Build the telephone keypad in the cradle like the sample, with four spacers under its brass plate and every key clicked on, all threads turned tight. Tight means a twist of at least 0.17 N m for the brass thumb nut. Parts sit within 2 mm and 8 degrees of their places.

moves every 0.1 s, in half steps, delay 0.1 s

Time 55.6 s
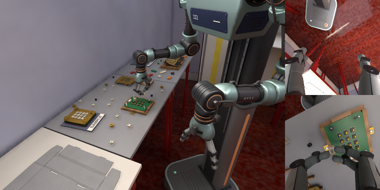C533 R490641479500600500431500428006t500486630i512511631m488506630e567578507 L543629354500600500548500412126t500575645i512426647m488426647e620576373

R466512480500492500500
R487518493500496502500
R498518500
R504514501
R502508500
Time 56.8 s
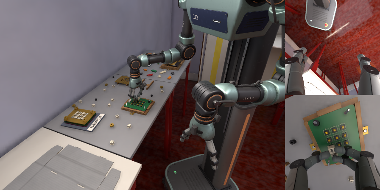C533 R483647475500600500436500424006t500486630i512511631m488506630e559581498 L543629355500600500548500412126t500575645i512426647m488426647e620576373

R502506500
R502506500
hold
hold
hold
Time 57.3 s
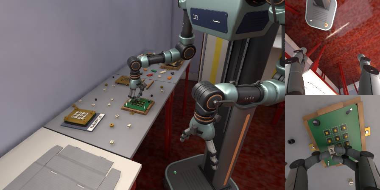C533 R483648475500600500437500422006t500486630i512511631m488506630e559581498 L543629355500600500548500412126t500575645i512426647m488426647e620576373

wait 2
R502500500500498500500t500501500i500497499
Rt500501500i500499500
Rt500498500i500502500m500502500
Rt500497500i500503500m500504501
R502498500500502500500t500495500i500505500m500505501
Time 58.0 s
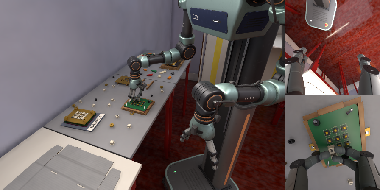C533 R483648475500600500438500422007t500485630i512512631m488506629e559581498 L543629355500600500548500412126t500575645i512426647m488426647e620576373

R500496500t500492500i500508500m500513501
R494486501500496500500t500489500i500512499m500515500
R482476500500490500500t500493500m500517500
R453470498500480500500m500510500
R425470495500466500500i500502500m500504501
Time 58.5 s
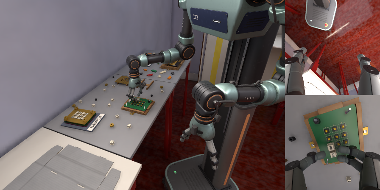C533 R481646475500600500440500420030t500474630i512523631m488521630e557581498 L543629355500600500548500412126t500575645i512426647m488426647e620576373

R399478494500454500500
R384488494500448500500t500500499
R382498494500448500500
R393506494500450500500
R409512494500456502500
